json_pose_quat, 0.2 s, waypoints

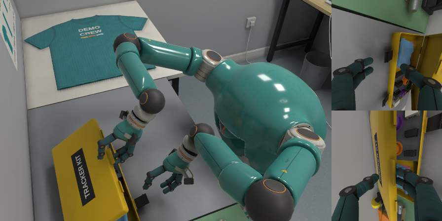R 583 -60 954, 63 -8 -77, -77 9 -63, 34, tips 0 -26 146, 12 25 147, -12 25 147. L 479 53 862, 61 -8 -79, 78 -8 62, 60, tips 0 39 145, 12 -38 147, -12 -38 147. Base. Camera 696 509 1689, -35 -63 -70, -88 48 0
{"right": {"position": [0.583, -0.060, 0.954], "rotation": [0.221, -0.623, 0.706, -0.254], "gripper": 0.034, "thumb": [0.000, -0.026, 0.146], "index": [0.012, 0.025, 0.147], "middle": [-0.012, 0.025, 0.147]}, "left": {"position": [0.479, 0.053, 0.862], "rotation": [0.246, 0.703, 0.632, 0.213], "gripper": 0.060, "thumb": [0.000, 0.039, 0.145], "index": [0.012, -0.038, 0.147], "middle": [-0.012, -0.038, 0.147]}, "base": [0.000, 0.000, 0.000]}

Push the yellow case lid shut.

{"right": {"position": [0.572, -0.059, 0.939], "rotation": [0.215, -0.626, 0.708, -0.249]}, "left": {"position": [0.478, 0.053, 0.862], "rotation": [0.246, 0.704, 0.632, 0.211], "gripper": 0.059, "middle": [-0.012, -0.038, 0.146]}}
